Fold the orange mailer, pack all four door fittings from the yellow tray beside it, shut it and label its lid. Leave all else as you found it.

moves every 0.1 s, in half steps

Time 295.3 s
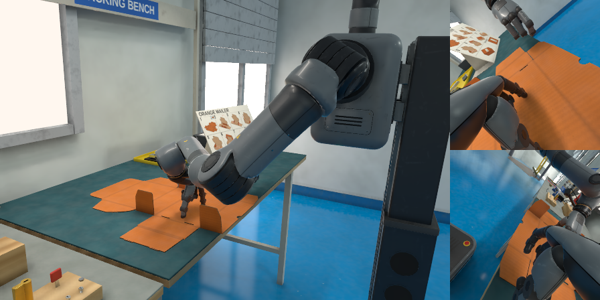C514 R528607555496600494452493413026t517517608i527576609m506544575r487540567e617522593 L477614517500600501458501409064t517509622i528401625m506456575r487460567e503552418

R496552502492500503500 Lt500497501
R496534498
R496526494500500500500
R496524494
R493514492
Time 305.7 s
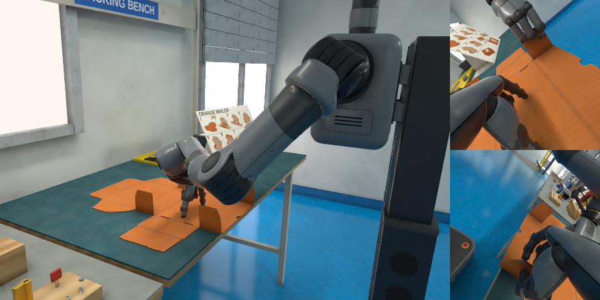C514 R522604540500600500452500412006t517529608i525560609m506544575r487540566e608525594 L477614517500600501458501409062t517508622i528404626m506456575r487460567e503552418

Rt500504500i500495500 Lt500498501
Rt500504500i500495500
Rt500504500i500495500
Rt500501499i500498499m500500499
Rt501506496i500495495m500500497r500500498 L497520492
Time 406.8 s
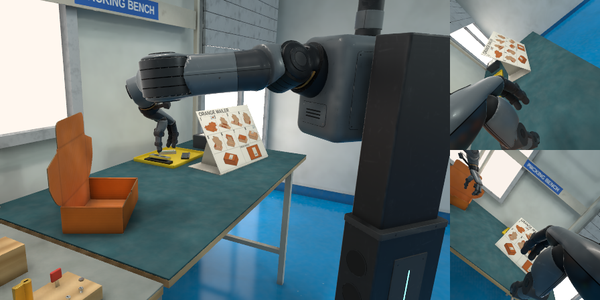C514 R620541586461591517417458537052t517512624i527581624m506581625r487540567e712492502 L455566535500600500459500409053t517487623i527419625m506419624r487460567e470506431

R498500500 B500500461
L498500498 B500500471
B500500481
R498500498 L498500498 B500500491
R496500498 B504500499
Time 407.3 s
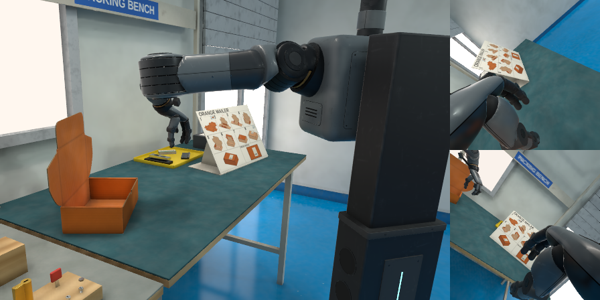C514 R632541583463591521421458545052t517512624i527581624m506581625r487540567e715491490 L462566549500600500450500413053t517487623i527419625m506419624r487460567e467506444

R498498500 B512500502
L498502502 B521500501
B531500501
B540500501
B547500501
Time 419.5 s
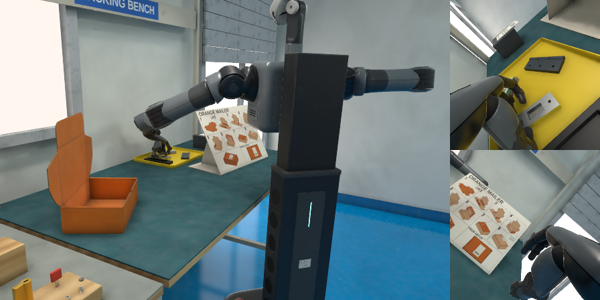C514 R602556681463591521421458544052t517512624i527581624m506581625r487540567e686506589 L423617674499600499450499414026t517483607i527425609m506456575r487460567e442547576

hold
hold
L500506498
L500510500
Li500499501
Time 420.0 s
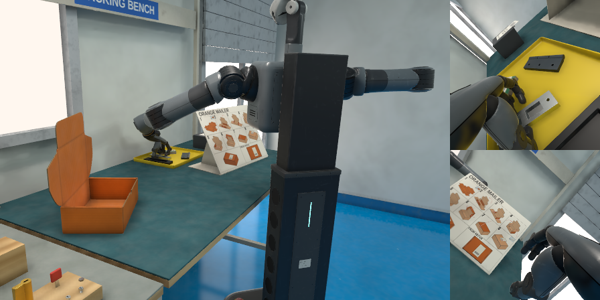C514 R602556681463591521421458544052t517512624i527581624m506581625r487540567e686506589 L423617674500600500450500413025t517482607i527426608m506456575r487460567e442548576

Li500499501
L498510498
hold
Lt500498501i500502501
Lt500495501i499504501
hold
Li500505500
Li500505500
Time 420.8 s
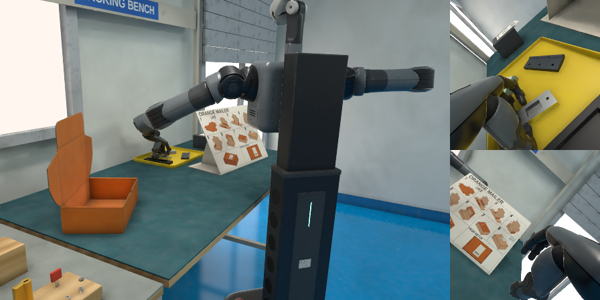C514 R602556681463591521421458544052t517512624i527581624m506581625r487540567e686506589 L423617674500600500450500413020t517479607i526430609m506456575r487460567e442548576

Li500505500
Lt500498500i500504500
Lt500497501i500504501
Lt500496501i500504501
Lt500499500i500501500
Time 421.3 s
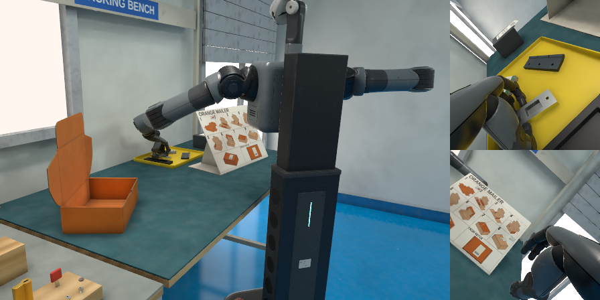C514 R602556681463591521421458544052t517512624i527581624m506581625r487540567e686506589 L423617674500600500450500413015t517477607i526436609m506456575r487460567e442548576

Lt501494498i500505497m500500498r500500498
Lt501490497i499509495m500500497r500500497
Lt501489497i499510495m500500497r500500497
Lt501489497i499512495m500500497r500500497
Lm500500497r500500497
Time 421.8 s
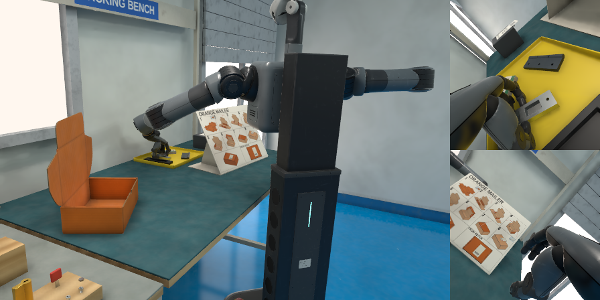C514 R602556681463591521421458544052t517512624i527581624m506581625r487540567e686506589 L423617674500600500450500413012t517474607i526435608m506456571r487460563e442548576

Lm500500497r500500497
hold
L500508500t502490497m500500497r500500497
L500498500
L500482500m500500497r500499498
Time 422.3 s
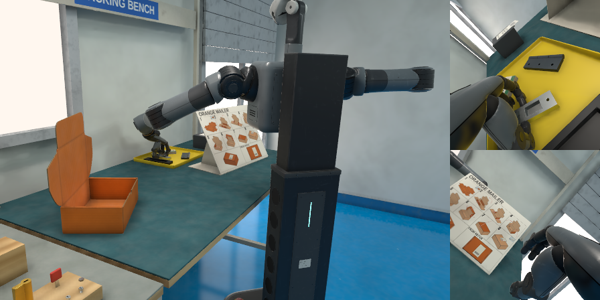C514 R602556681463591521421458544052t517512624i527581624m506581625r487540567e686507589 L423617674500600500450500413012t516474607i526435609m506456567r487460559e442548576

L500442500e485470485
L500406494t503490496m500499498r500499499e478454476
L498402470500496500500e477448454
L496420442500492500500
L492450414500490500500m500500499r500499499
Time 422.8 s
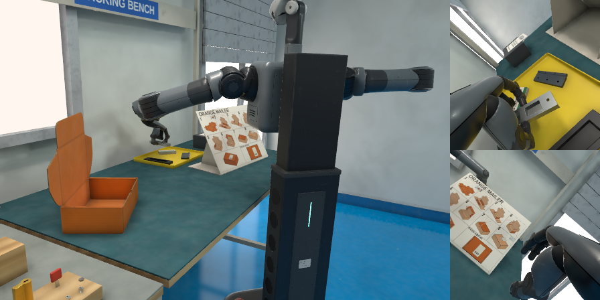C514 R602556681463591520421458544052t517512624i527581624m506581625r487540567e686507589 L423597668499600500453500412012t516474607i526435609m506455564r487459557e437536565

L490476396500488498500
L490490390500486498500
L492492394500486498500e519450404
L494494394498486498500e531482405
L492494390498486498500e543504403
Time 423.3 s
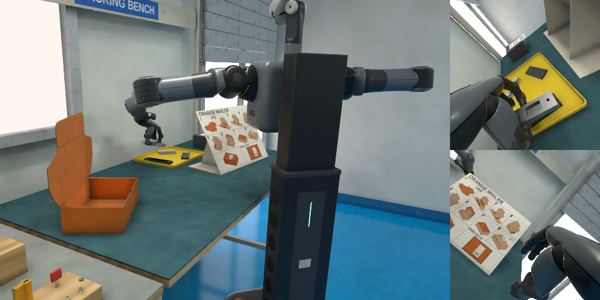C514 R602556681463591520421458544052t517512624i527581624m506581625r487540567e686506589 L421592639500600501464500407012t516474607i526435609m506455563r486458557e441523537

L488492389498486500500e551506404
L488492389498486500500e558506410
L488492387498486500500e568518413
L488492387498486500500e581548422
L488492389498486500500e590568435
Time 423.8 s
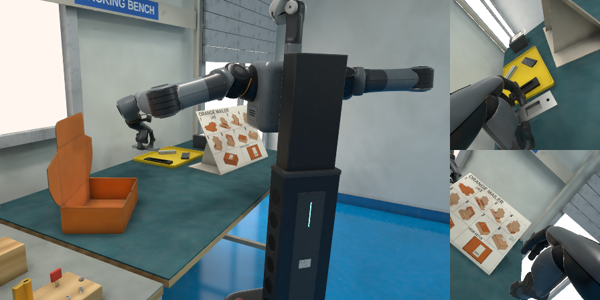C514 R602556681463591520421458544052t517512624i527581624m506581625r487540567e686506589 L418590609499600501476500403012t516474607i526435609m506455563r486458557e458529513

L490494386498486498500e593572451
L490494386498486498500e592572467
L490494388500486500500e589572483
L490494388498486500500e580568496
L492498386498488498500e566548501
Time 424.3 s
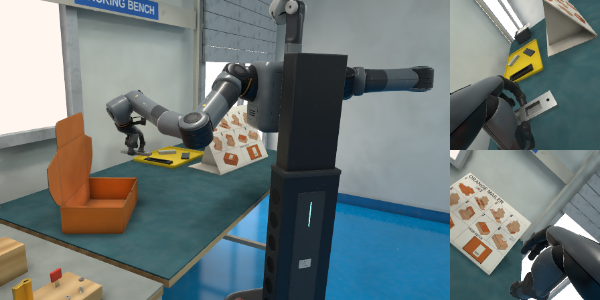C514 R602556681463591520421458544052t517512624i527581624m506581625r487540567e686506589 L416588579499600501490500401012t516473607i526435609m506455563r486458557e483548505

L490500388498488498500e552532500
L488500389498490498500e542522501
L490502388498492498500e532508496
L488504387500494500500
L488504387500494500500
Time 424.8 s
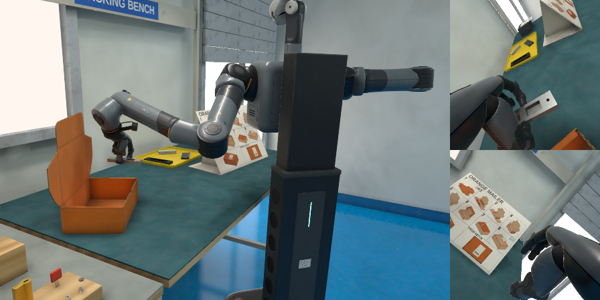C514 R602556681463591520421458544052t517512624i527581624m506581625r487540567e686506589 L413587548499600500498500400012t516474607i526435609m506455563r486458557e494553504

L488504389498494498500
L488504391498494498500
L488504391500494500500
L488504391500494500500
L488502393498496500500
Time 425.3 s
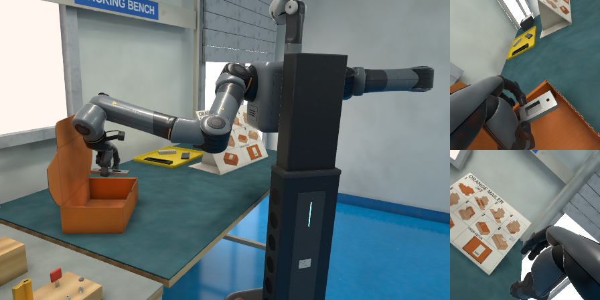C514 R602556681463591520421458544052t517512624i527581624m506581625r487540567e686506589 L410589518500600501504501400012t516474607i526435609m506455563r486458557e494548501

L488502391498496500500
L486502397498494500500
L491502434
L498500478
hold
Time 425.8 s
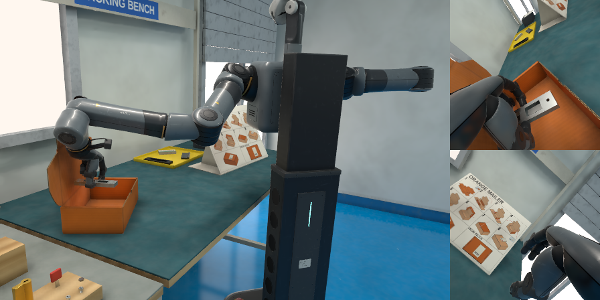C514 R602556681463591521421458544052t517512624i527581624m506581625r487540567e686506589 L407589497500600501507501400012t516474607i526435609m506455563r486458557e488543500

Lt504490496i499513494
L500500500
hold
L502516496
L505546492
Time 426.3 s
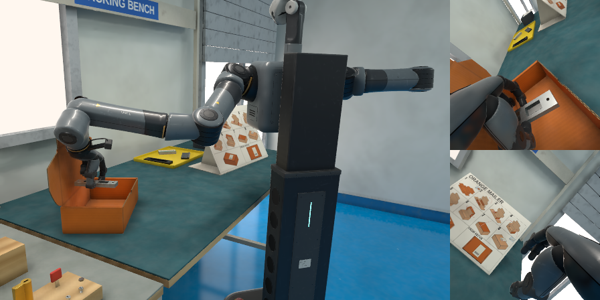C514 R602556681463591521421458544052t517512624i527581624m506581625r487540567e686506589 L407590496500600500507500400012t517474608i526435609m506455563r486458557e488543500

L507570485
L509580483500498500500
L507574485
L505564490
L504548494
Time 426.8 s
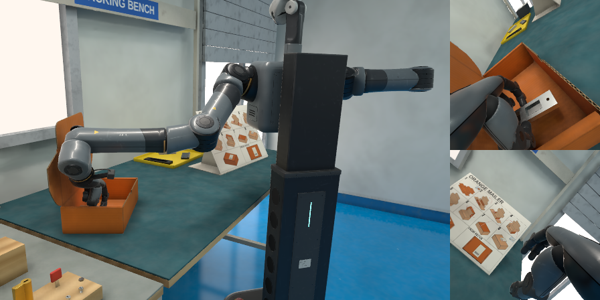C514 R602556681463591521421458544052t517512624i527581624m506581625r487540567e686506589 L409610493501600500508500400012t517474608i526435609m506455563r486458557e486548504

L502538498
L500526500
L500512502
L500502500
R500500500
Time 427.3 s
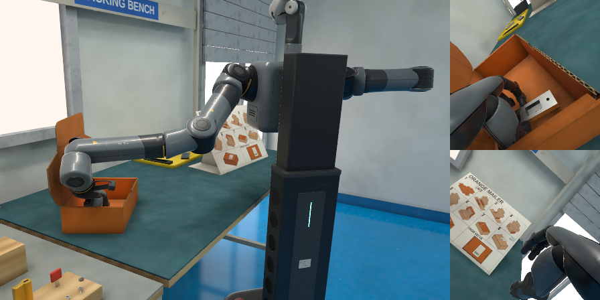C514 R602556681463591521421458544052t517512624i527581624m506581625r487540567e686506589 L410616492500600500507500400012t517474608i526435609m506455563r486458557e485550505

hold
hold
hold
L502498500
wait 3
Lt502494498i499507497
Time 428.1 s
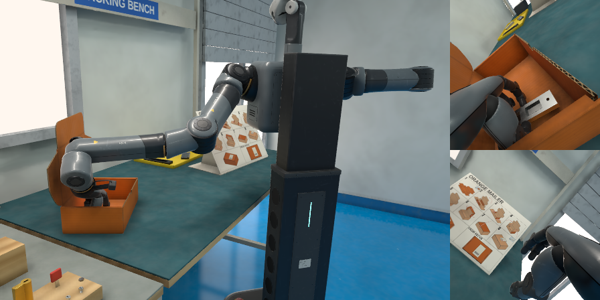C514 R602556681463591520421458544052t517512624i527581624m506581625r487540567e686506589 L410616492500600500508500400012t517474608i526435609m506455563r486458557e485550505

Lt500499500i500501500
Lt500501500i500499500
Lt500502500i500499500
Lt500503500i500499499
Lt500503500i500498499
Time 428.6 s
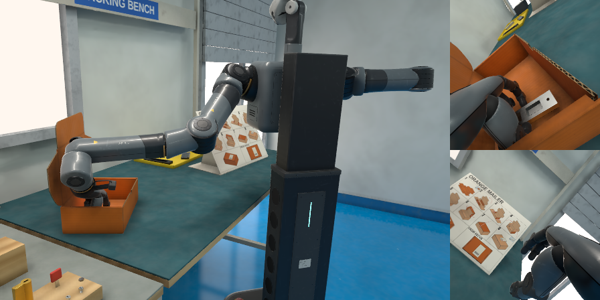C514 R602556681463591521421458544052t517512624i527581624m506581625r487540567e686506589 L410616492500600500508500400015t517476608i526433610m506455563r486458557e485550505

Lt500506500i501493499m500501504r500501503
Lt500504500m500500506r500502506
Li500496500m500500506r500502506
Lm500500506r500501506
Lm500500505r500500504
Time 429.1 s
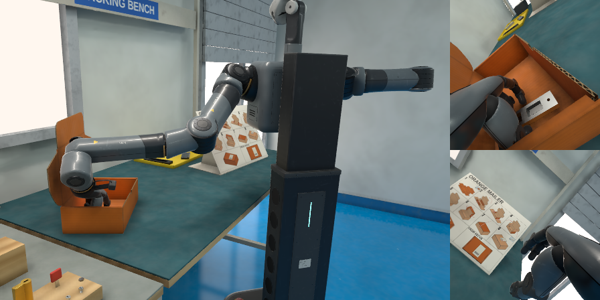C514 R602556681463591521421458544052t517512624i527581624m506581625r487540567e686506589 L410616492500600500508500400024t517481608i526427609m506456571r487460564e485550505

Lm500500504r500500503
hold
hold
L500454498t500505501i500495501
L500406500t500506502i500493503
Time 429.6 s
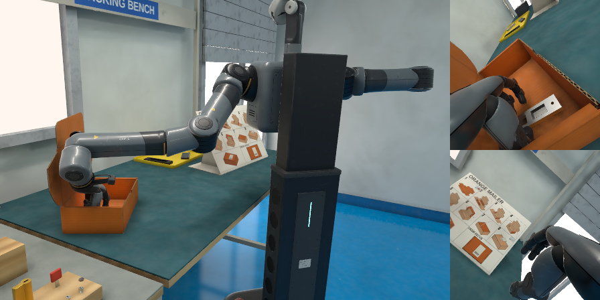C514 R601556681463591521421458544052t517512624i527581624m506581625r487540567e686506589 L410609492500600500508500400028t517483609i527424610m506456575r487460566e486549504

L502388502
L505394512t500504501e520468476
L505424546502502500500e527484484
L508456582502504500500t500501500
L509480600502504500500
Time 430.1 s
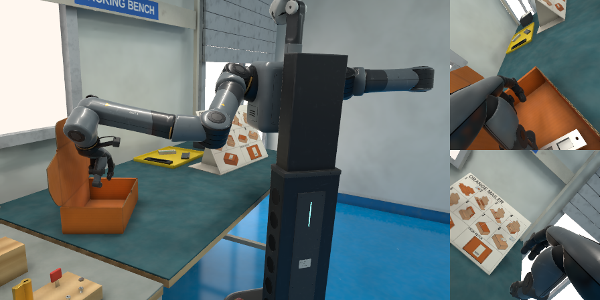C514 R602556681463591521421458544052t517512624i527581624m506581625r487540567e686506589 L411588505499600499506500400034t517488610i527420612m506456575r487460566e494544499

L512492607500504500500
L512498609500506498500
L512498609502506498500
L512498609502504500500
L512498609502504500500
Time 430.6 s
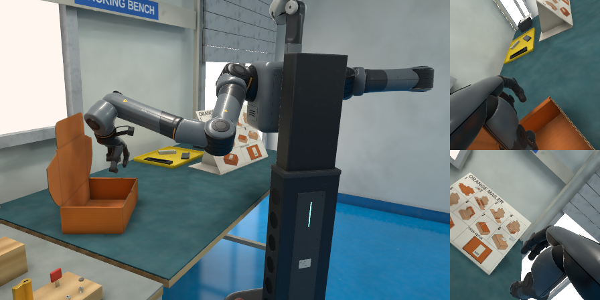C514 R602556681463591521421458544052t517512624i527581624m506581625r487540567e686506589 L414588532500600499502499400034t517488610i527420612m506456575r487460566e498550502

L510496608502504500500
L510496608502506500500
L510500608502508500500
L508502608500508500500
L506502608500508500500
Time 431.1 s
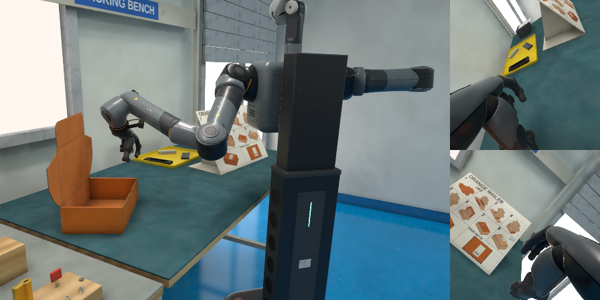C514 R602556681463591521421458544052t517512624i527581624m506581625r487540567e686506589 L417587565500600499495499400034t517488610i527420612m506456575r487460566e493555506

L502502608502510500500
L502504608502512500500
L500506608500514502500
L500506608500514502500
L500506608502512500500
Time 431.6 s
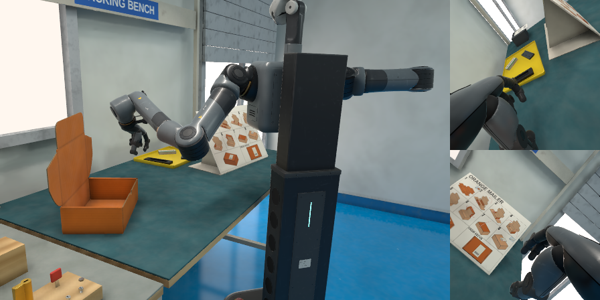C514 R602556681463591521421458544052t517512624i527581624m506581625r487540567e686506589 L417589595500600499483499401034t517488610i527420612m506456575r487460566e478558515

L500506606502512500500
L500508606502512500500
L500508608502512502500
L500506608500514502500
L500506608500514500500
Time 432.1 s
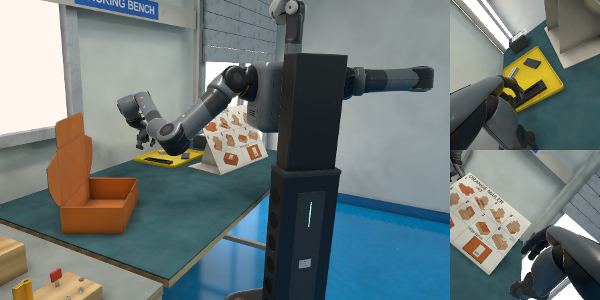C514 R602556681463591521421458544052t517512624i527581624m506581625r487540567e686506589 L417591625500600499471499404034t517488610i527420612m506456575r487460566e461560532

L500506608502512500500
L500506608502512502500
L500506608502514502500
L502506610502514500500
L501506602502512500500
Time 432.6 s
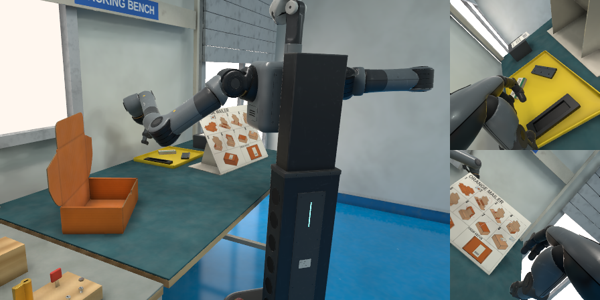C514 R602556681463591521421458544052t517512624i527581624m506581625r487540567e686506589 L417593652500600499460499408034t517488610i527420612m506456575r487460566e449558557

L501504562
L501502520
hold
hold
hold
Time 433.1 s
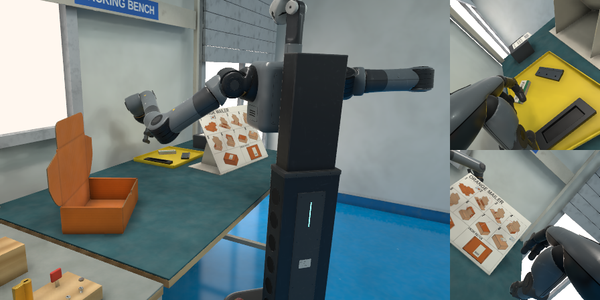C514 R602556681463591521421458544052t517512624i527581624m506581625r487540567e686506589 L417593660500600500458500409034t517488610i527420612m506456575r487460566e448558564

hold
L500502502
L500502502
hold
hold
hold
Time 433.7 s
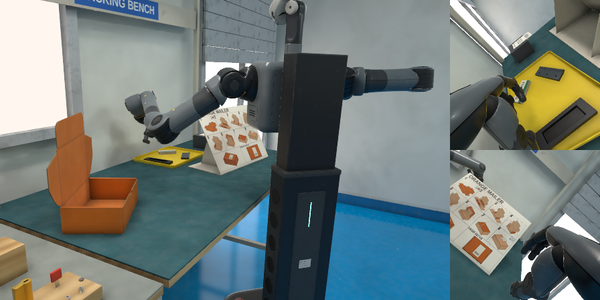C514 R602556681463591521421458544052t517512624i527581624m506581625r487540567e686506589 L417594660500600500458500409034t517488610i527420612m506456575r487460566e448558564

L511530487500498500500
L522562474500494500500
L528572470500492500500
L526568470500492500500
L518560479500494500500
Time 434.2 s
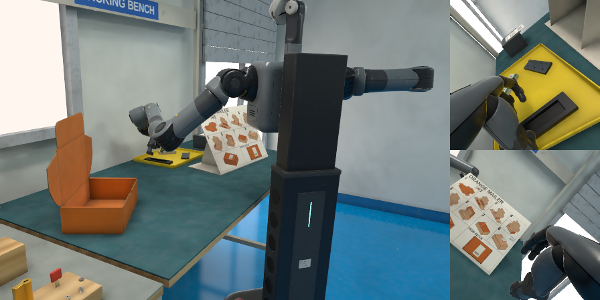C514 R602556681463591520421458544052t517512624i527581624m506581625r487540567e686506589 L421606655500600500462500408034t517488610i527420612m506456575r487460566e453563556

L511548489
L508534501
L507528510500500500500t500500501
L505530512t501500501
L505530514t501500502
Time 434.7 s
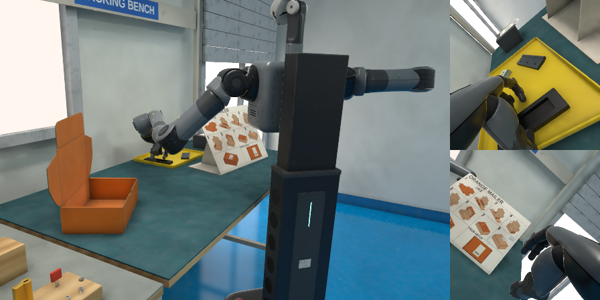C514 R603556681463590521421457544052t517512624i527581624m506581625r487540567e686506589 L424615655498600499464499407033t516487609i527420612m506456575r487460566e455565557

L503528510
hold
Lt501499500
L497520492
R494498502 Lt501496497i500503497
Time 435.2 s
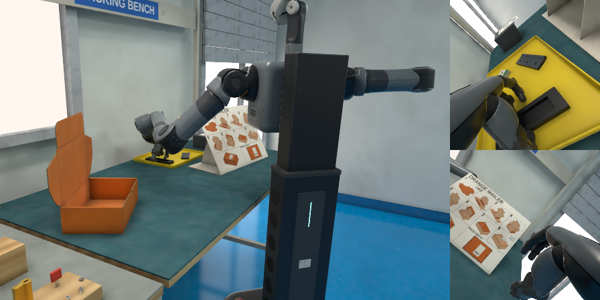C514 R602556681463591521421458544052t517512624i527581624m506581625r487540567e686506589 L425616657498600498464498407034t516488611i527420612m506456575r487460566e455566558

Lt501495497i500505497
Li500505498
Lt501496499i500505500
R496500500 L500520498t501496499i500505500
Li500505500
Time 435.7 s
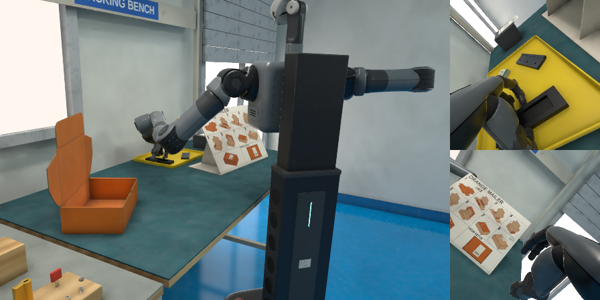C514 R602556681463591521421457544052t517512624i527581624m506581625r487540567e686506589 L425615656498600498464497407026t517485608i526428609m506456575r487460566e455566558

Li500505500
Lt501494499i500505500
Lt501497499i500502499
L498520496t501493498i500506497m500500498r500500498
Lt501489498i499511496m500500497r500500497
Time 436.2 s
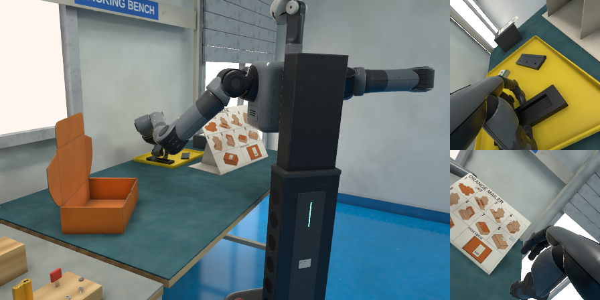C514 R602556681463591520421458544052t517512624i527581624m506581625r487540567e686506589 L425616657499600499463499407021t517480607i526430608m506456573r487460565e456566558

Lt501489498i499512495m500500497r500500497
Lm500500497r500500497
Lm500500497r500500497
Lm500500497r500500497
hold
Lt502491498m500500497r500499497
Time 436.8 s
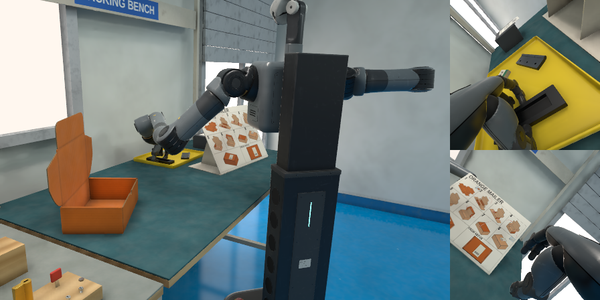C514 R602556681463591521421458544052t517512624i527581624m506581625r487540567e686506589 L425616657499600500464499407021t516480607i526429609m506456569r487460560e456566558

L498512496
L498504494m500500497r500499498
L498488494
L496450496m500499498r500499499
L498414494
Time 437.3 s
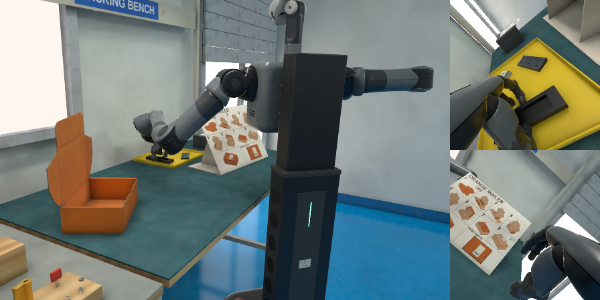C514 R602556681463591520421458544052t517512624i527581624m506581625r487540567e686507589 L425614656500600499464499407021t516480608i526430609m506456565r487459558e455565557

L500406476500498500500
L497416454500494500500
L493444426500492498500
L491472404500490498500
L490488394500490498500
